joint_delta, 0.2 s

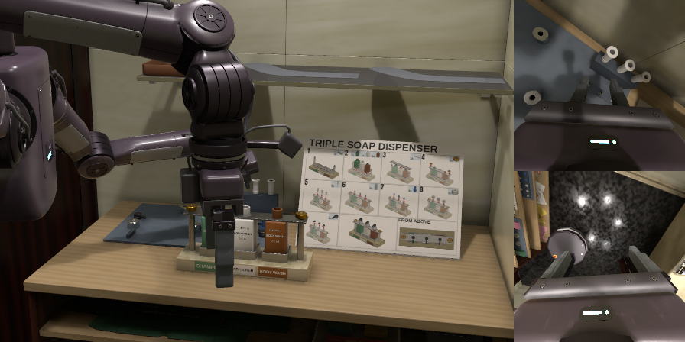R joints 0 135 -5 104 -71 42 109, 390 -469 368, 0 0 -100, 0 -100 0, 110. L joints 23 41 -2 68 -14 -78 -76, 561 623 116, 14 60 -78, 97 9 24, 39. Torso joints 758. Base. Camera 304 -1304 721, 15 95 -28, 99 -16 1

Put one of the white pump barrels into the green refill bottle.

L599528407396497494466500 B500500500
